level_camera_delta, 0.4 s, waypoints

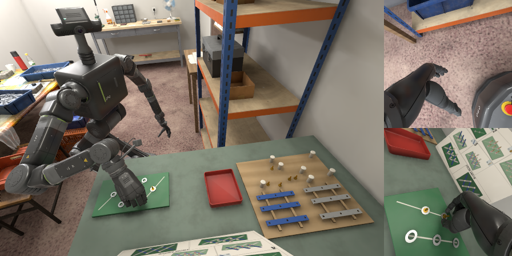R -225 597 319, 0 100 0, 69 0 -72, 9, tips 15 30 124, 15 64 126, 6 44 74, -10 40 66, -21 39 59. L -341 1125 1225, -38 84 -39, -72 -53 -45, 96, tips 15 12 123, 21 -106 124, 4 -106 125, -13 -107 122, -28 -104 102. Base. Camera 1472, -4 65 76, 100 6 0

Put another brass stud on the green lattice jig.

R500453499500500500501t500500500i500500500m500500499r500500500l500500500 L500500500500500500500 B500500500
